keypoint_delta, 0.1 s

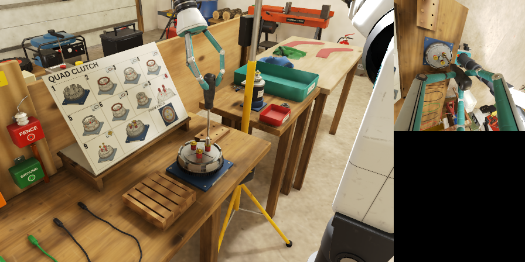R 31 317 723, 28 88 -38, 53 -47 -71, 27, tips 0 -16 198, 20 11 198, -16 14 199. Base. Camera 591, 0 54 84, 100 0 0

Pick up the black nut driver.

R504501502494502501495497492t500512497i451488477m545482477 B500500500
